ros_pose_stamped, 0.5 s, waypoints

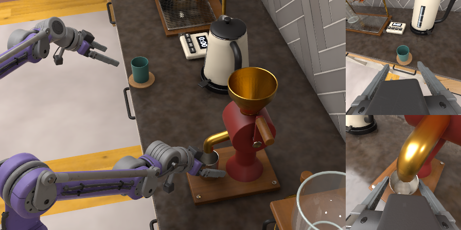R 554 -292 53, 69 -18 -71, -25 -97 0, 80. L 699 181 157, 64 -30 -71, -43 -90 0, 80. Camera -265 -761 1204, 57 41 -71, 55 -83 -4
right_pose: {position: {x: 0.5535, y: -0.2920, z: 0.0531}, orientation: {x: 0.916, y: -0.118, z: 0.381, w: 0.049}}
right_gripper: {position: 0.0800}
left_pose: {position: {x: 0.6988, y: 0.1807, z: 0.1569}, orientation: {x: 0.901, y: -0.203, z: 0.375, w: 0.082}}
left_gripper: {position: 0.0800}

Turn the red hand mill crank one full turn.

right_pose: {position: {x: 0.4872, y: -0.2875, z: 0.1385}, orientation: {x: 0.922, y: -0.068, z: 0.372, w: 0.089}}
left_pose: {position: {x: 0.6988, y: 0.1807, z: 0.1569}, orientation: {x: 0.902, y: -0.203, z: 0.373, w: 0.083}}
